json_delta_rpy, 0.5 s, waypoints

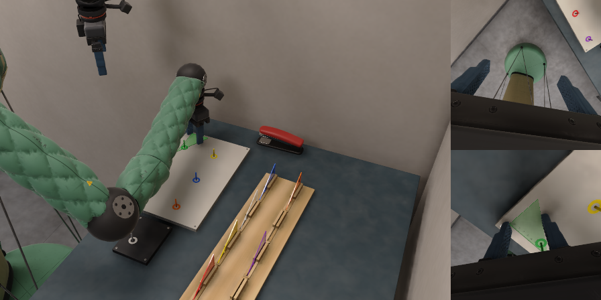R 666 66 27, 0 0 -100, 44 -90 0, 49. L 428 68 319, 0 5 -100, 5 -100 -5, 110. Camera 592 -1093 931, 11 76 -64, 99 -15 -1

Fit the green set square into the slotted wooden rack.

{"right": {"position": {"x": 0.6, "y": -4.8, "z": 40.3}, "rotation": {"roll": -0.1, "pitch": -0.8, "yaw": 0.5}, "grip": 0.36}, "left": {"position": {"x": -12.0, "y": -110.8, "z": 52.9}, "rotation": {"roll": 8.9, "pitch": -0.9, "yaw": 14.7}, "grip": 0.27}}
